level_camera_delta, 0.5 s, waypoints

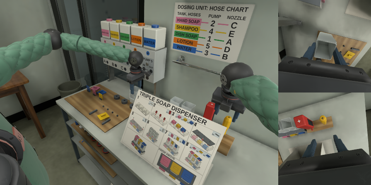R 348 411 500, 22 94 25, 73 1 -68, 57. L -21 511 869, 0 100 0, -67 -1 -74, 55. Base. Camera 669, 0 52 85, 100 0 0

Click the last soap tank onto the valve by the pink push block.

R501500500500500500500 L632482457500499500490 B500500500
